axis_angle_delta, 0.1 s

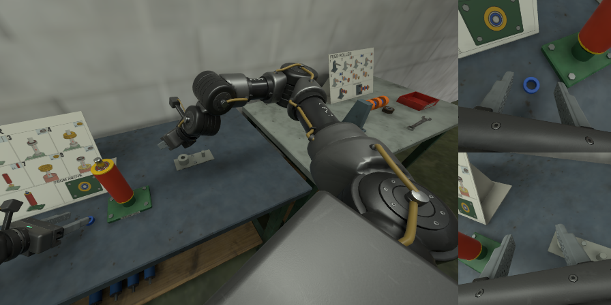R 598 -183 189, 73 24 -64, 32 -95 0, 59. L 597 159 58, 45 -60 -66, -80 -60 0, 58. Base. Head -39 44. Camera 114 -52 569, 56 -46 -69, -63 -77 0

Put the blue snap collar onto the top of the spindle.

right position: 0.0 0.0 0.0
left position: 0.4 -0.5 -1.2
base: 0.0 0.0 0.0
